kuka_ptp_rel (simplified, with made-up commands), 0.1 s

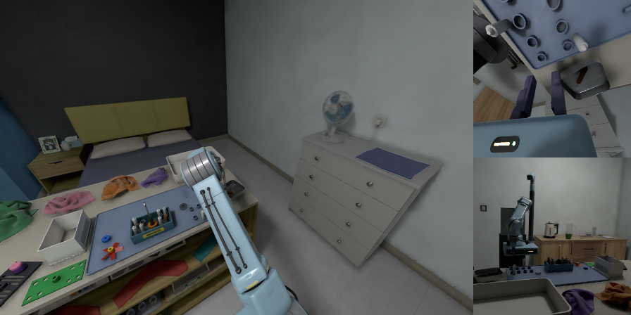R joints -8 50 -30 78 8 68 57, 665 -87 128, 1 0 -100, 98 -21 1, 26. Torso joints 516. Base. Camera 18 138 729, 74 -44 -50, -51 -86 0

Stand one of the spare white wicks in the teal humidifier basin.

PTP_REL {A1 -1.83, A2 -1.86, A3 0.44, A4 3.33, A5 0.20, A6 -2.08, A7 -0.47}
